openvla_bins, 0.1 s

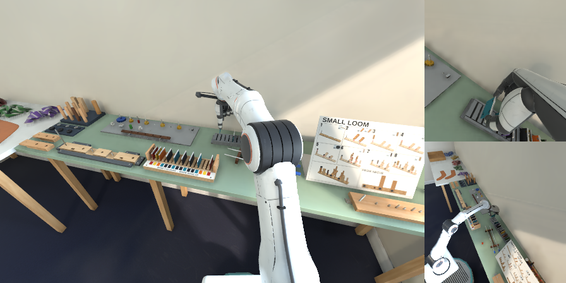R 52 -112 946, 0 77 64, 20 -63 75, 35, tips 21 26 177, 22 104 178, 9 61 100, -14 57 90, -30 56 81. Camera 643, 0 -78 -62

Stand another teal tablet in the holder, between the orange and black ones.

114 132 121 127 129 127 36 128 128 128 128 128 128 128 128 128 128 128 127 128 128 128
